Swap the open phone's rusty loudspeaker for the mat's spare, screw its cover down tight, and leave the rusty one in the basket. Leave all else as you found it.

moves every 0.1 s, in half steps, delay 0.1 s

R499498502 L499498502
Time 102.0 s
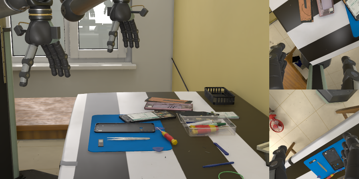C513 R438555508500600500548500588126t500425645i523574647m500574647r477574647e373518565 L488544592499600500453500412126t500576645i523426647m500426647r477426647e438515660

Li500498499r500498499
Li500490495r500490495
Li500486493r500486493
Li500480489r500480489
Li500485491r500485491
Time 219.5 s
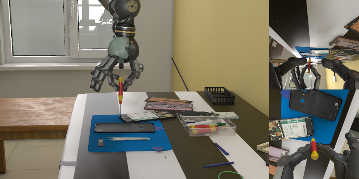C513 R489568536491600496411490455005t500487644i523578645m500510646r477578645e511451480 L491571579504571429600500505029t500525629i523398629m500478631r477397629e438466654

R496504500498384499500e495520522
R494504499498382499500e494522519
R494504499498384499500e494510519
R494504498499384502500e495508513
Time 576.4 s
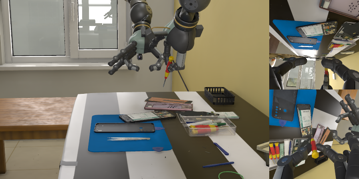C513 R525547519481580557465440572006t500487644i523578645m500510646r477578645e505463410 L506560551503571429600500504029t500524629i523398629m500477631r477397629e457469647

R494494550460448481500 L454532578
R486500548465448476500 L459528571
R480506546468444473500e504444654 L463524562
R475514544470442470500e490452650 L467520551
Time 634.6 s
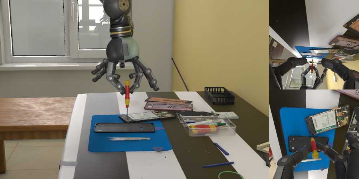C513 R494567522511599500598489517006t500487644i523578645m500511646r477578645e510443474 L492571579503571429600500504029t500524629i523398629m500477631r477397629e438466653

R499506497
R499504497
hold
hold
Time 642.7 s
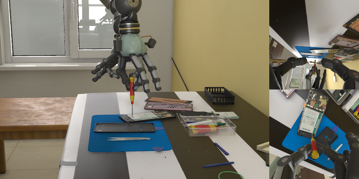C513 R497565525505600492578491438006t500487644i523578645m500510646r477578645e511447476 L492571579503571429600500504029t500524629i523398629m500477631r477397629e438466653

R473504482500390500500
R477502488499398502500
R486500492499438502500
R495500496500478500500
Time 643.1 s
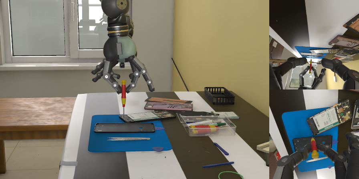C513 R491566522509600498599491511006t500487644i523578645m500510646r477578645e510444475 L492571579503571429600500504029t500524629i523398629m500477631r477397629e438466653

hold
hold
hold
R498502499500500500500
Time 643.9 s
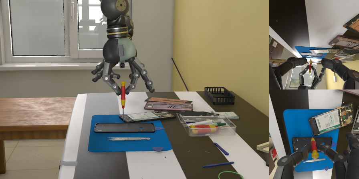C513 R491567522509600499599491513006t500487644i523578645m500510646r477578645e510445475 L492571579503571429600500504029t500524629i523398629m500477631r477397629e438466653

hold
R498498499
R500498500
hold
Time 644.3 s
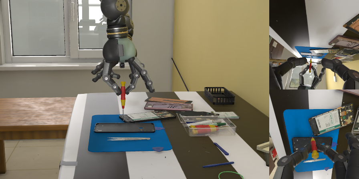C513 R491567522509600499599491513006t500487644i523578645m500510646r477578645e510445475 L492571579503571429600500504029t500524629i523398629m500477631r477397629e438466653

R501496498
R501496498
R501496498
R502496501
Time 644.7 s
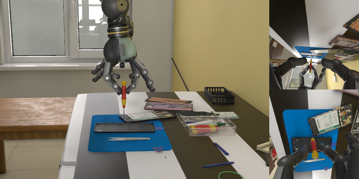C513 R492567523509600499599491513006t500487644i523578645m500510646r477578645e510445475 L492571579503571429600500504029t500524629i523398629m500477631r477397629e438466653

hold
R500494500
R499490497
hold
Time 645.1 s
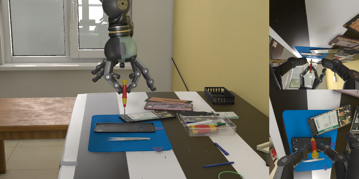C513 R492566523509600499599491513006t500487644i523578645m500510646r477578645e510444475 L492571579503571429600500504029t500524629i523398629m500477631r477397629e438466653

hold
hold
R505498498
R514496497
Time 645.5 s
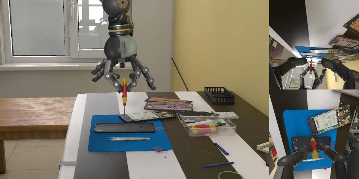C513 R492565523509600499599491513006t500487644i523578645m500510646r477578645e510444475 L492571579503571429600500504029t500524629i523398629m500477631r477397629e438466653

R518498494
R516500494
R510500498
R503498499
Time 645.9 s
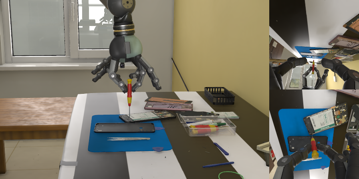C513 R496565522509600499599491513006t500487644i523578645m500510646r477578645e511443473 L492571578503571429600500504029t500524629i523398629m500477631r477397629e438466653

hold
hold
hold
R488500497
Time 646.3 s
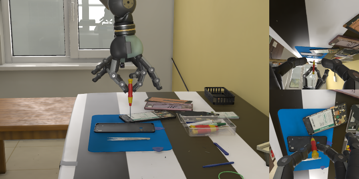C513 R496565522509600499599491513006t500487644i523578645m500510646r477578645e511443473 L492571579503571429600500504029t500524629i523398629m500477631r477397629e438466653

R477502497
R472504499
R474504500
R484502497
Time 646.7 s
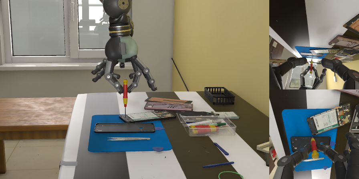C513 R492566522509600499599491513006t500487644i523578645m500510646r477578645e511444474 L492571579503571429600500504029t500524629i523398629m500477631r477397629e438466653

R494500498
hold
hold
hold
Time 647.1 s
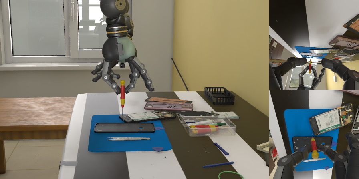C513 R491566522509600499599491513006t500487644i523578645m500510646r477578645e510444475 L492571579503571429600500504029t500524629i523398629m500477631r477397629e438466653

R500500500
R501502503
hold
R501500498
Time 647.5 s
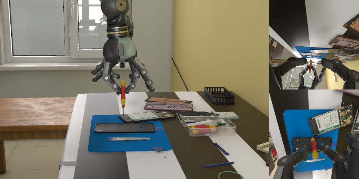C513 R491567523509600499599491513006t500487644i523578645m500510646r477578645e510445475 L492571579503571429600500504029t500524629i523398629m500477631r477397629e438466653

hold
hold
hold
R498498499
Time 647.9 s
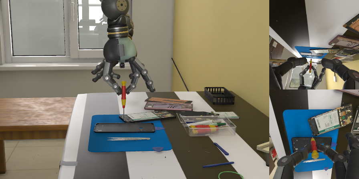C513 R492567523509600499599491513006t500487644i523578645m500510646r477578645e510445475 L492571579503571429600500504029t500524629i523398629m500477631r477397629e438466653

R500498500
hold
hold
hold
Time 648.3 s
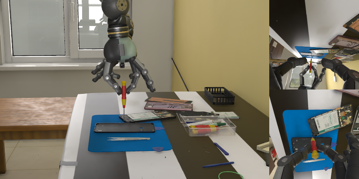C513 R492567523509600499599491513006t500487644i523578645m500510646r477578645e510445475 L492571579503571429600500504029t500524629i523398629m500477631r477397629e438466653

hold
hold
R499494497
R501492498
R508492497
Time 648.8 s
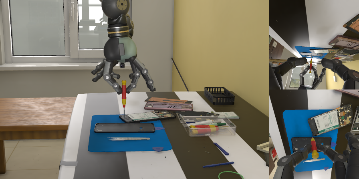C513 R492566523509600499599491513006t500487644i523578645m500510646r477578645e510445475 L492571579503571429600500504029t500524629i523398629m500477631r477397629e438466653

R515494496
R519496495
R519498495500502500500
R512498497
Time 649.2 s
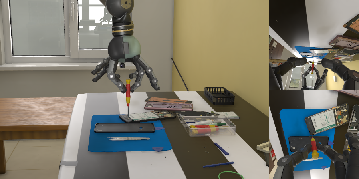C513 R495566522509600499599491512006t500487644i523578645m500510646r477578645e511443473 L492571579503571429600500504029t500524629i523398629m500477631r477397629e438466653

hold
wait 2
R496500498
R496502500
hold
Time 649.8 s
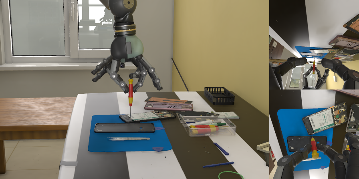C513 R496566522509600498599492512006t500487644i523578645m500510646r477578645e511444473 L492571579503571429600500504029t500524629i523398629m500477631r477397629e438466653

R498500499
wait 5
R501498498
hold
hold
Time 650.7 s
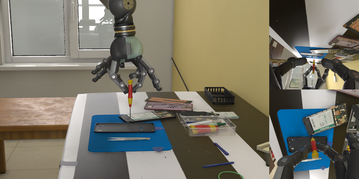C513 R496566522509600498599492512006t500487644i523578645m500510646r477578645e511444473 L492571579503571429600500504029t500524629i523398629m500477631r477397629e438466653

hold
R498500499
R498502499
R499504497
R499504497
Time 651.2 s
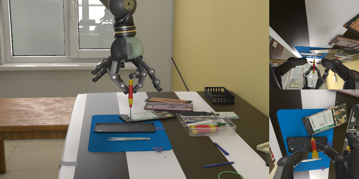C513 R497566523509600498599492512006t500487644i523578645m500510646r477578645e511444473 L492571579503571429600500504029t500524629i523398629m500477631r477397629e438466653

hold
R496502498
hold
hold
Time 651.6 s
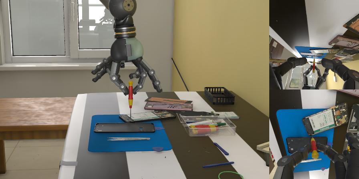C513 R496567522509600498599492512005t500487644i523578645m500510646r477578645e511445473 L492571579503571429600500504029t500524629i523398629m500477631r477397629e438466653

R499498497
R499496497
R499492497
R498488499
hold
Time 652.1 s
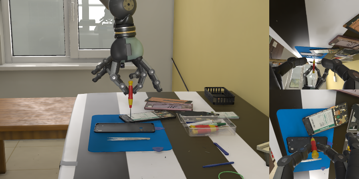C513 R497566522509600498599492512006t500487644i523578645m500510646r477578645e511444473 L492571579503571429600500504029t500524629i523398629m500477631r477397629e438466653

hold
R499498497
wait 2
R496504498
R496508498
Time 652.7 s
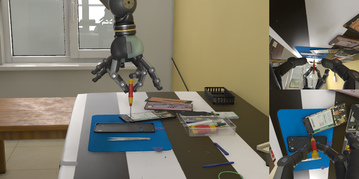C513 R497565522509600498599492512006t500487644i523578645m500510646r477578645e511443473 L492571579503571429600500504029t500524629i523398629m500477631r477397629e438466653

R499508497
R499508497
hold
hold
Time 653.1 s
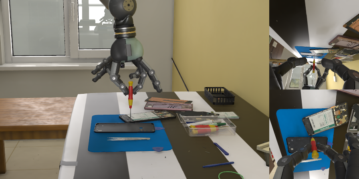C513 R496567522509600498599492512005t500487644i523578645m500510646r477578645e511445473 L492571579503571429600500504029t500524629i523398629m500477631r477397629e438466653

hold
R498504499501548498500
R496502498501596498500
R496502500501614498500
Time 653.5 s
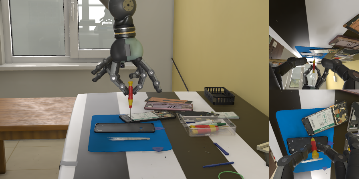C513 R496567522509600497600491499005t500487644i523578645m500510646r477578645e511446473 L492571579503571429600500504029t500524629i523398629m500477631r477397629e438466653

R496504500500616500500
R496502498500616500500
R496502498501616498500
R496504500501616498500
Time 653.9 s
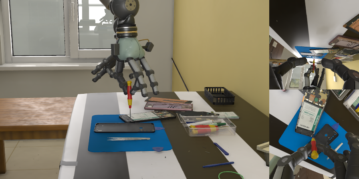C513 R496567523504600491564491424005t500487644i523578645m500510645r477578645e512454471 L492571579503571429600500504029t500524629i523398629m500477631r477397629e438466653

R497502501501618498500
R499502502501616498500e503534477
R499504502503614499500e503516482
R500502500503616499500e504506476
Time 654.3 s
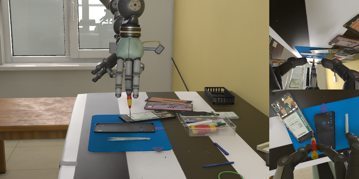C513 R496567523496600491484491402005t500487644i523578645m500510645r477578645e513461467 L492571579503571429600500504029t500524629i523398629m500477631r477397629e438466653

R499502497500618500500
R501502498500618500500
R501502498501618498500e502528466
R501502498501616498500e502510470
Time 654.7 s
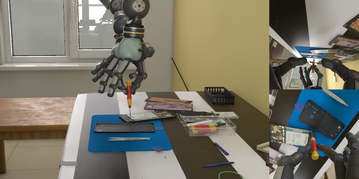C513 R496567524491600497415491449005t500487644i523578645m500510645r477578645e514465460 L492571579503571429600500504029t500524629i523398629m500477631r477397629e438466653

R502502496503616499500
R500502496503616499500
R498502495502616501500e496532474
R500504496500616500500e498514484
